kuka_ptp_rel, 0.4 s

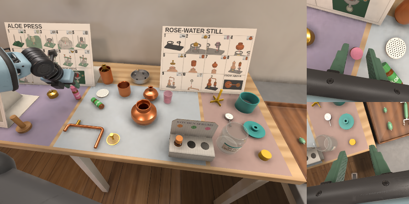R joints 151 69 -105 119 -88 82 45, 487 -326 1095, 41 4 -91, 9 -100 -1, 43. L joints 123 73 -113 90 71 -50 -137, 575 536 882, 47 14 -87, 28 -96 -1, 35. Torso joints 414. Base. Head 18 46. Camera 187 25 1322, 66 21 -72, 31 -95 0

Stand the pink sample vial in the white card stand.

R: PTP_REL {A1 -0.03, A2 -0.02, A3 -0.02, A4 -0.06, A5 -0.01, A6 -0.03, A7 -0.03}
L: PTP_REL {A1 -2.26, A2 -0.79, A3 -0.35, A4 -1.07, A5 -0.93, A6 2.33, A7 0.99}
